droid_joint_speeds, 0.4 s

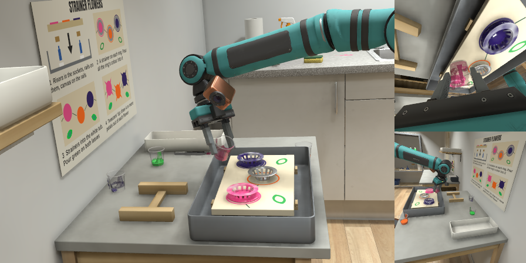R joints 22 6 99 15 98 -147, 609 -155 133, -25 38 -89, -83 -56 -1, 46. Camera 543 1062 550, 10 -95 -29, -99 -8 -8

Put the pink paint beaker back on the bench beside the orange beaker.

[0.47, 0.17, -0.11, 0.28, 0.22, 0.15, 0.60]
